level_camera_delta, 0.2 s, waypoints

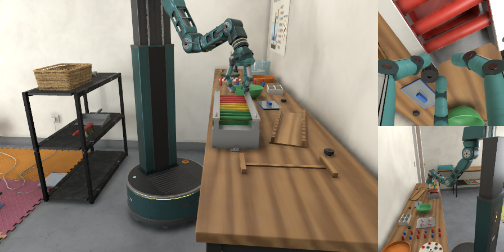R 209 239 1148, 0 100 0, -46 0 89, 34, tips 0 -25 152, 22 13 152, -22 13 153. Base. Camera 355, 0 33 94, 100 1 0

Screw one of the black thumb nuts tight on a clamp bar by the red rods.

R519500485500501501499t500499500i500500500m500500499 B500500500
